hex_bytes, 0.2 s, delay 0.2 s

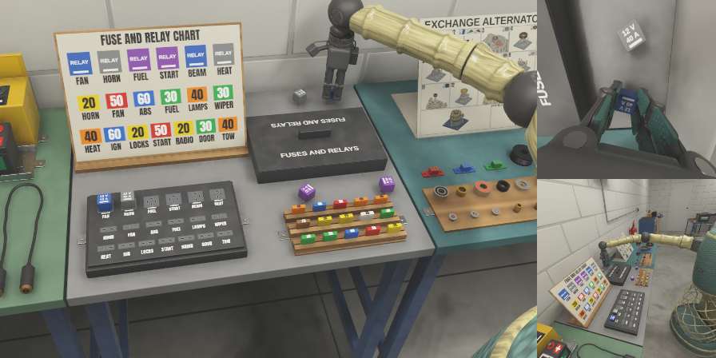R 227 897 1231, 0 100 0, 15 0 99, 27. Base. Camera 1747, 4 71 70, 100 -6 0

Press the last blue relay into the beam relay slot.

96963F73F7F68065BDFFC800800800
